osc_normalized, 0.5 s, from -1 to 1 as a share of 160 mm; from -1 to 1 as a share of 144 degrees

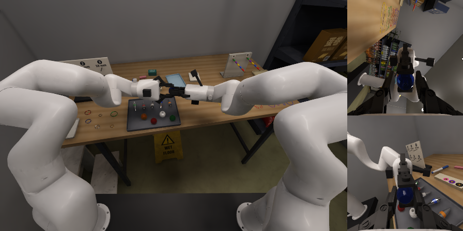R 546 -13 179, 17 98 -3, 92 -17 -34, 33. L 552 19 178, -5 -100 -1, 34 -3 94, 43. Camera -24 0 644, 66 0 -75, -1 -100 0

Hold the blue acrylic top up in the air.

[-0.027, -0.158, 0.005, -0.012, -0.057, 0.003, 1.00, 0.033, 0.082, -0.029, 0.035, -0.010, -0.001, 0.03]
